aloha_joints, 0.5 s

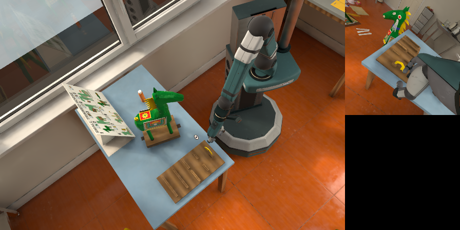R joints 54 15 132 1 13, 341 -344 804, 6 15 -99, 43 -90 -10, 17, tips 17 25 106, 17 69 107, 7 44 74. Torso joints 498. Base. Camera 857 -518 2108, -48 -2 -88, 23 96 -14
[0.936, 0.266, 2.312, 0.011, 0.230, 0.17, 0.017, 0.025, 0.106, 0.017, 0.069, 0.107, 0.007, 0.044, 0.074, 0.498, 0.000, 0.000, 0.000]

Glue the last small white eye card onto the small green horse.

[1.107, 0.442, 2.231, -0.158, 0.156, 0.17, 0.017, 0.025, 0.106, 0.017, 0.069, 0.107, 0.007, 0.044, 0.073, 0.498, 0.000, 0.000, 0.000]
